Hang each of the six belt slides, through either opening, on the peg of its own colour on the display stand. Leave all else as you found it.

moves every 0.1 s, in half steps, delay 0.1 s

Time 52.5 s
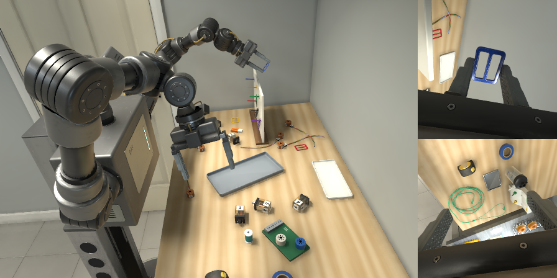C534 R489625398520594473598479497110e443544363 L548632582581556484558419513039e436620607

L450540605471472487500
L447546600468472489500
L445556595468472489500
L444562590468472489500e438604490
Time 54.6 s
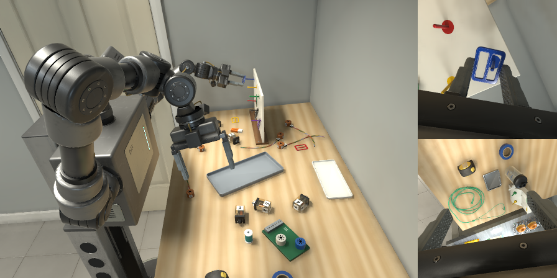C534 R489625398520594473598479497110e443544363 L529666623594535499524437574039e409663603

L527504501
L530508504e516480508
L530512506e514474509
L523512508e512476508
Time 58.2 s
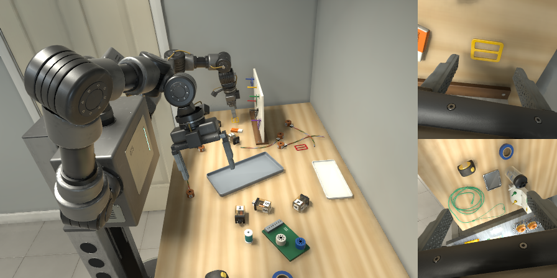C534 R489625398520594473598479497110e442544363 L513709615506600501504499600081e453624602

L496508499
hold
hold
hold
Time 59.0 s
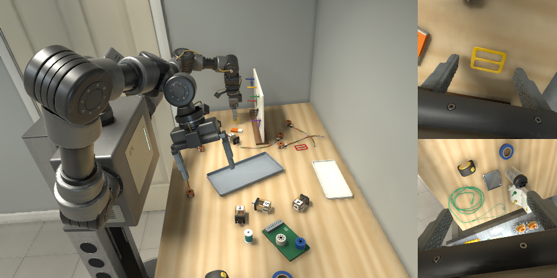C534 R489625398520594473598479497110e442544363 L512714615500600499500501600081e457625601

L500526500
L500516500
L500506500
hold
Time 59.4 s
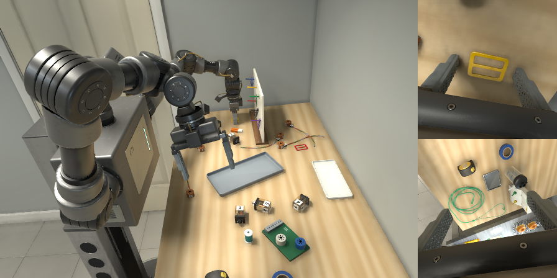C534 R489625398520594473598479497110e442544363 L513719615500600499500501600081e458627600

hold
L500500500500500500460
L500500500500500500460
L500500500500500500460
hold
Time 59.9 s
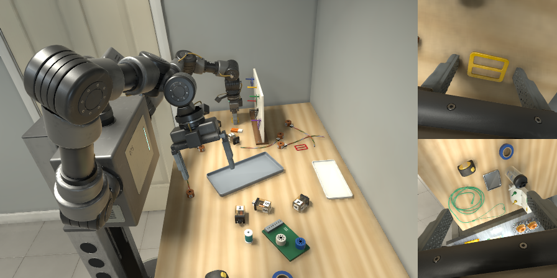C534 R489625398520594473598479497110e443544363 L513719615500600499500501600058e458627600

L500500500500500500460
L500500500500500500460
L500500500500500500490
L500500500500500500490
L500500500500500500490
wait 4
L501486498500500494500
L503468497500500483500
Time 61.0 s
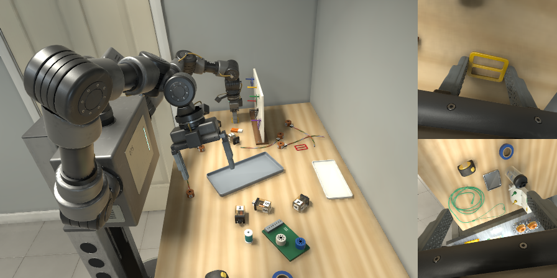C534 R489625398520594473598479497110e442544363 L513719615501600499501501600054e457626601

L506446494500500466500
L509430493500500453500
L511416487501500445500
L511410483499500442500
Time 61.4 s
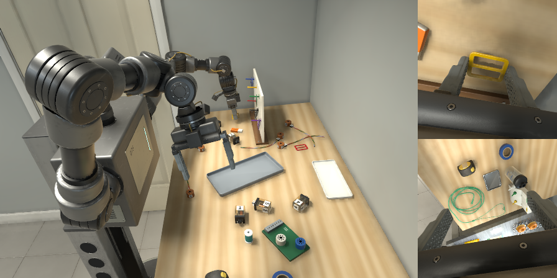C534 R489625398520594473598479497110e443544363 L514709614522597499501501600054e436630607

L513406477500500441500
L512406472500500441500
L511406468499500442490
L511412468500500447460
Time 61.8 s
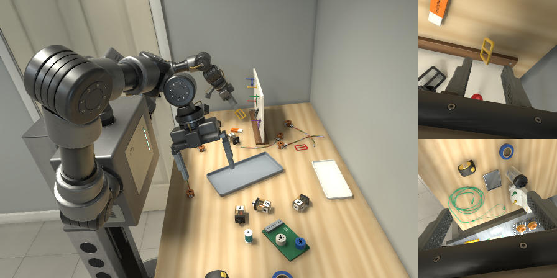C534 R489625398520594473598479497110e443544363 L516691610557582499501500600044e415642608

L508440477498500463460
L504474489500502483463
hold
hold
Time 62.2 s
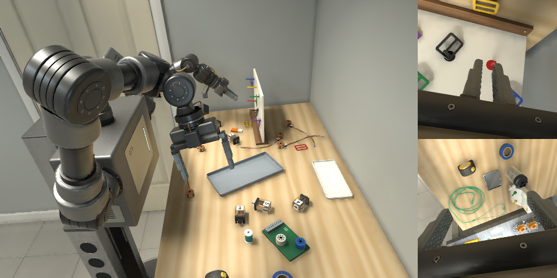C534 R489625398520594473598479497110e443544363 L517682606572569499501501600001e408647607

hold
hold
L501520492501500504540
L505544485500500511540
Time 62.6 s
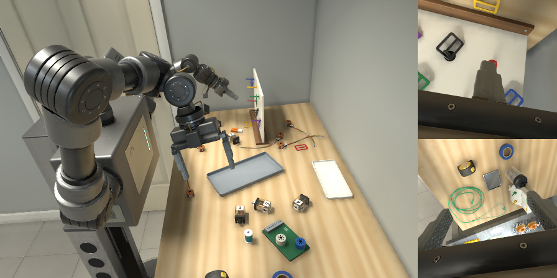C534 R489625398520594473598479497110e443544363 L517682606572569499501501600000e408647607

L512574479501502520540
L517592476501502526540
L523602476501504528540
L526598482501502528540
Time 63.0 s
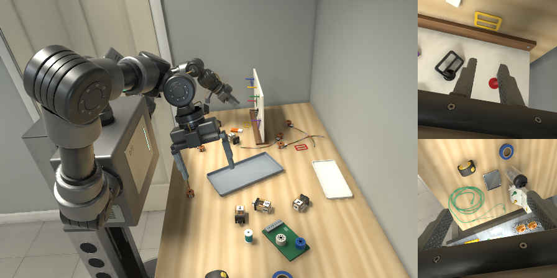C534 R489625398520594473598479497110e442544363 L520696602563578499502500600046e417641608

L526582488500502523528
L522560493500502517500
L514532497500502511500
L504512499
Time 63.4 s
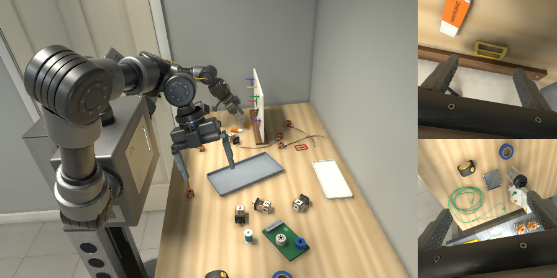C534 R489625398520594473598479497110e442544363 L524710600551586498504500600081e430634608

hold
hold
hold
L508510501500498500500
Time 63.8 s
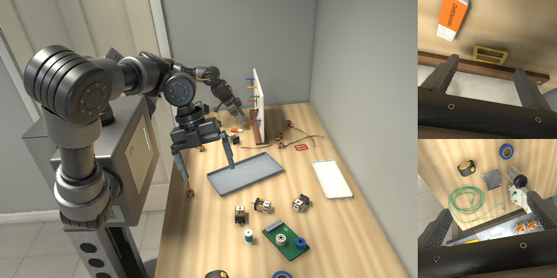C534 R489625398520594473598479497110e442544363 L524711600550587498504500600081e431634608

L516522502
L521530501500496500500
L523528502
L515524501
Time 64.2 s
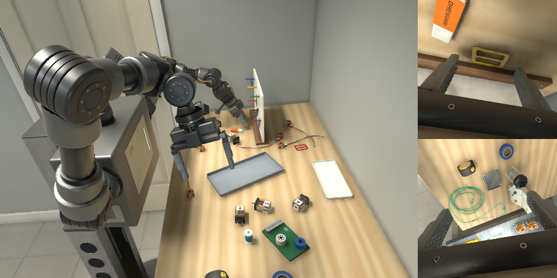C534 R489625398520594473598479497110e442544363 L527715600550587499502500600081e436633607

L510514501
hold
hold
hold
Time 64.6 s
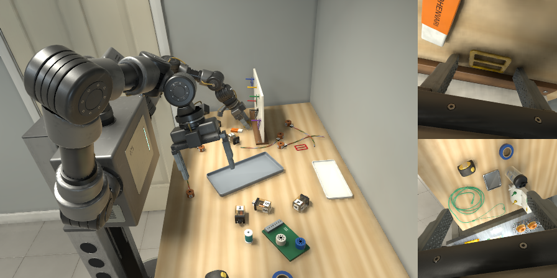C534 R489625398520594473598479497110e442544363 L529718601550587499502500600081e438632607

L500500500500500500460
L500502500500500500460
L500502500500500500460
L498500499500500500460
L499500497500500500460
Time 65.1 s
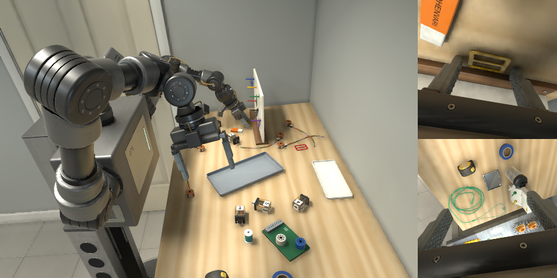C534 R489625398520594473598479497110e443544363 L529718601550586499502500600054e438632607

L500500500500500500490
L500500500500500500490
L500500500500500500490
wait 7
L503502499
hold
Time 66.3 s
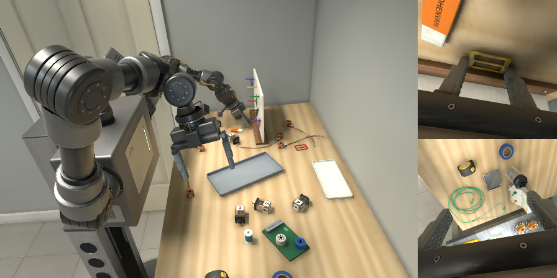C534 R489625398520594473598479497110e443544363 L529718601550586499502500600054e438633607

hold
hold
L491486501499500497500
L483468500499500491500
L478442501501500475500
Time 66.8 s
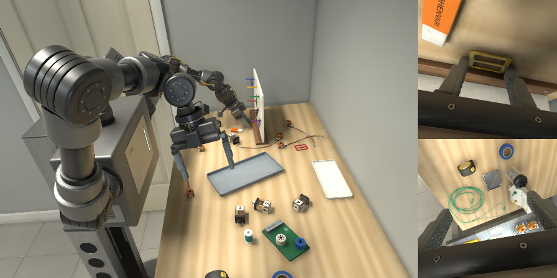C534 R489625398520594473598479497110e443544363 L529717601551586499502500600054e434633608

L475422499500500458500e376536507
L473404499501500445500e358540498
L472394496499498442500e360542488
L476388496499500442500e371546479
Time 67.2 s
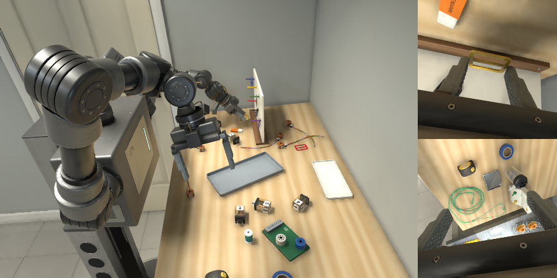C534 R489625398520594473598479497110e443544363 L524702601572570499502500600054e410640608

L480386495499500442500e389550473
L487384495500500441500e405550470
L492384493500500441500e428552470
L505390493500500441500e456556474
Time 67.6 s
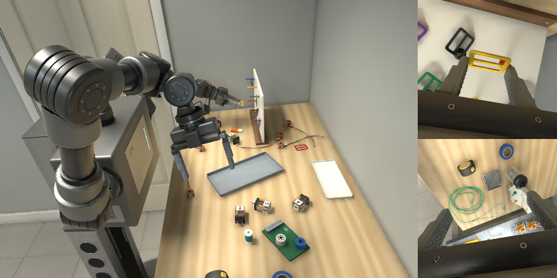C534 R489625398520594473598479497110e442544363 L520681600592539499501500600054e392649603

L517402493499500442500e484560479
L531432496500500451500
L535458498501500462500
L526482499500500477500
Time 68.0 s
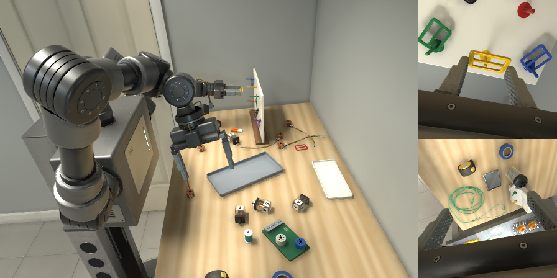C534 R489625398520594473598479497110e442544363 L525664599600504499501500600054e392659601

L511494500
hold
hold
hold
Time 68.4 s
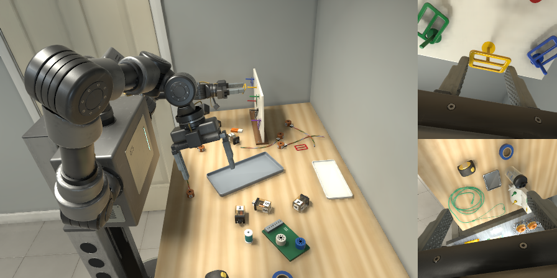C534 R489625398520594473598479497110e442544363 L526663599600499499501500600054e393660601

L511502500
L522502499
L532502501
L534504500
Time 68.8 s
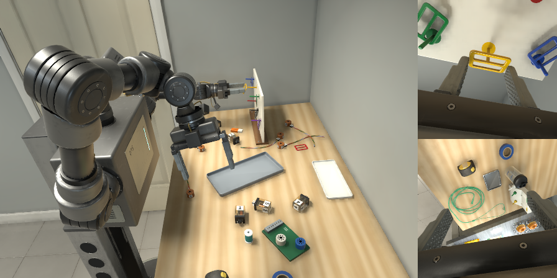C534 R489625398520594473598479497110e442544363 L528664599600499499501500600054e396660602

L534506500
L532506501
L525506501
L517502500500500500523
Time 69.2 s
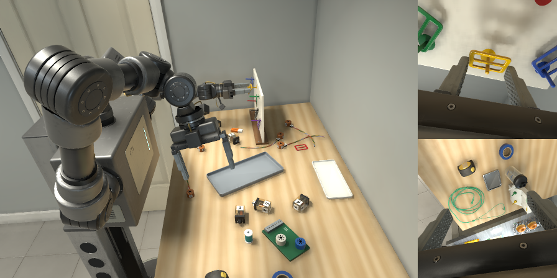C534 R489625398520594473598479497110e442544363 L535665599600500499501500600054e403658604

L509502499
L503500499
hold
hold
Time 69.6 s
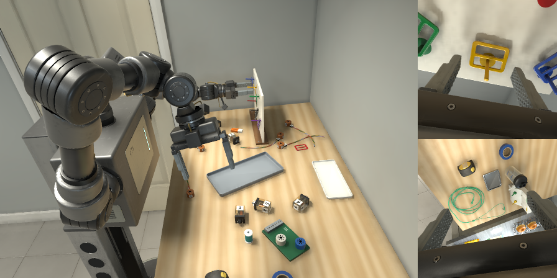C534 R489625398520594473598479497110e442544363 L536665599600500499501500600077e404658604

hold
hold
L484496498502502501500
L466490494506506502500e465508490
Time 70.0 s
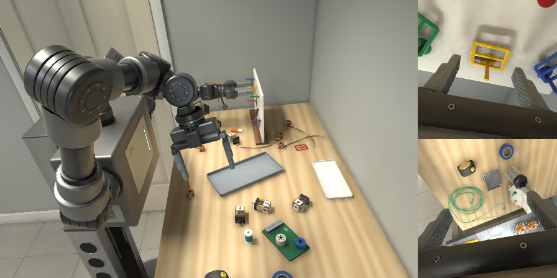C534 R489625398520594473598479497110e442544363 L536665599600500499501500600077e403658604

L445478487516516502500
L435464479526526503489
L437454473534534506500
L449450469534536506500
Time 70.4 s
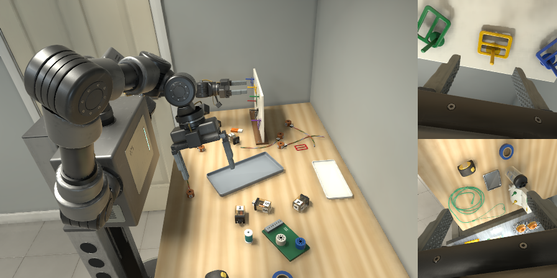C534 R489625398520594473598479497110e443544363 L526661596599502488512489599073e393655602

L476458472530530504500
L497470478525524502500
L508484488515514501500
hold
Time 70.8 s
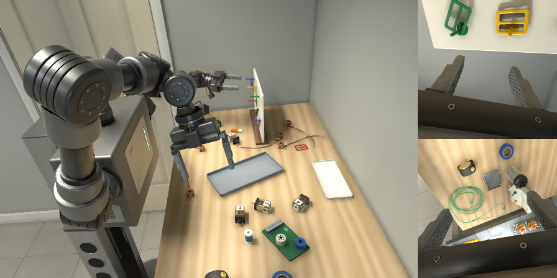C534 R489625398520594473598479497110e443544363 L522653592595508471531471591066e392649603

hold
hold
L501498498
R500492500e500492500 L501492498e502496501
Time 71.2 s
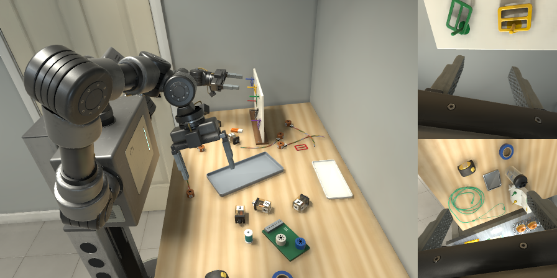C534 R489625398520594473598479497110e443544363 L522653592595508470531470590066e392649603

R500480500e500480500 L501480498e500484500
R500464500e500464500 L500464500e500466500
R498450499e497454501 L498448499e500454500
R501440498e495448502 L500440500e502448501
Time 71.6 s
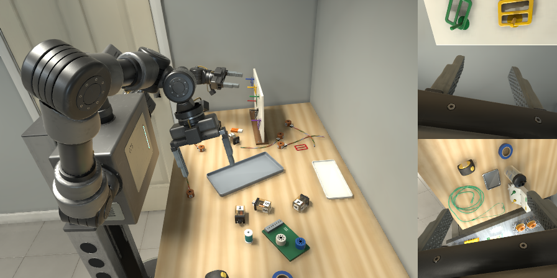C534 R489619398520594473598479497110e442539363 L522647591595508470531470590066e393644603

R501440498e496448501 L500440500e502448501
R501448498e498450499 L500448500e502450501
R500454500e500452500 L500452500e500452500
R500454500e500454500 L500454500e500454500
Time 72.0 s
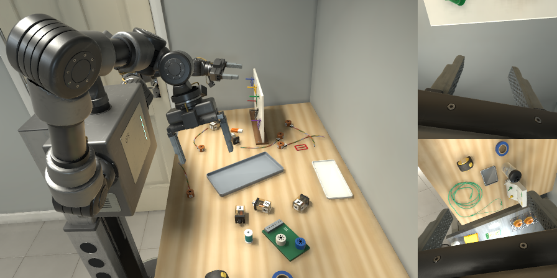C534 R489610398520594473598479497110e442529363 L522638591595508470531470590066e393634603

R500454500e500454500 L500454500e500454500
R498452499e500454500 L498454499e500454500
R498454499e500452500 L499454497e500452500
R500452500e500452500 L501452498e500452500
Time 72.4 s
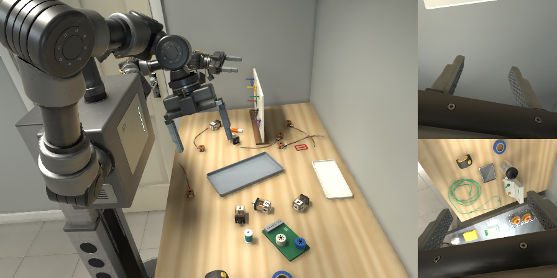C534 R489600398520594473598479497110e441521363 L522628591595508470531470590066e392626603

R500454500e502452501 L500454500e502452501
R501462498e507454498 L500460500e500454500
R500476500e507466498 L500476500e500466500
L500490500e498482499
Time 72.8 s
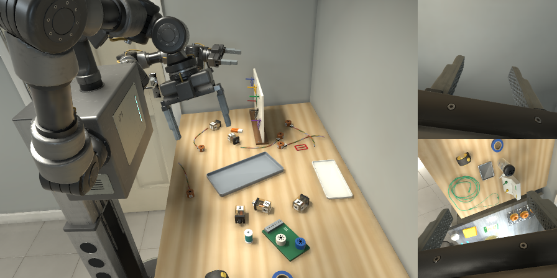C534 R489593398520594473598479497110e442512363 L522621591595508470531470590066e393617603

Le500498500
R500500500
hold
hold
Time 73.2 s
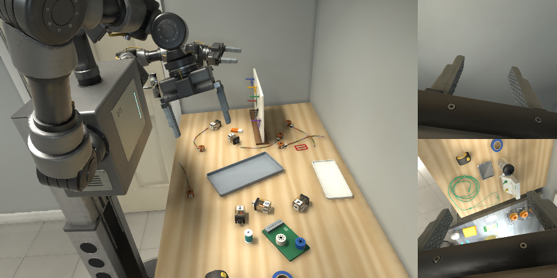C534 R489593398520594473598479497110e442512363 L522621592595508470531470590066e392617603

B501500499
B506500489
B516500472
L508500496 B524499456
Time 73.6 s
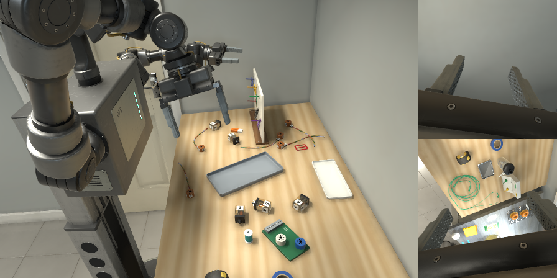C534 R488592395519594472597478494110e442512361 L528620588594508467534470589066e400617603

R511504493 B527499453
B522499462
B512500482
R488494504
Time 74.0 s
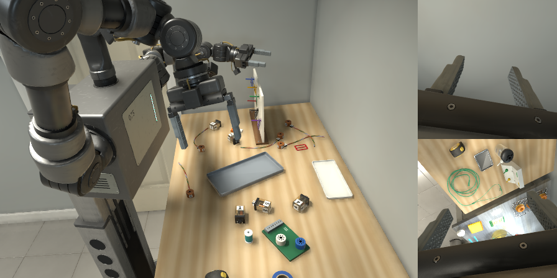C534 R494594383515594471597480484110e441512356 L555621570590509457544470585066e426617601

R481492510 L478494509
L487498508
hold
hold
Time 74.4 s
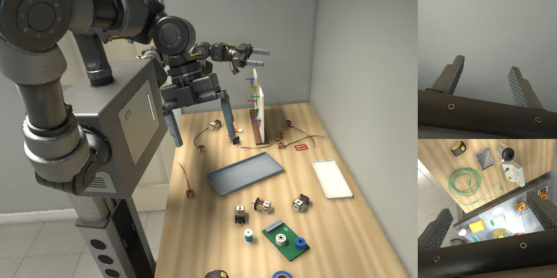C534 R491592385516594470596478484110e441512356 L551621573590508458543470585066e424617601

hold
hold
hold
hold
